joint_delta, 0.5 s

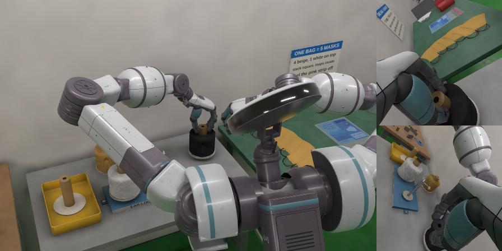R joints 133 59 -74 142 83 -57 19, 525 -36 249, 29 12 -95, 34 92 21, 22, tips 22 35 153, 34 76 155, 9 79 154. L joints -26 141 59 104 126 -39 -30, 727 31 133, 0 0 -100, -24 97 0, 27, tips 22 -31 153, 34 -77 154, 9 -81 154. Torso joints 279. Camera -695 423 1119, 81 -19 -55, -22 -97 0

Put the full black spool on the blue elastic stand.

R500500500500500500501485t502514496i498490497m500495498 L556496543474549416506484t501478494i499510496m499511496
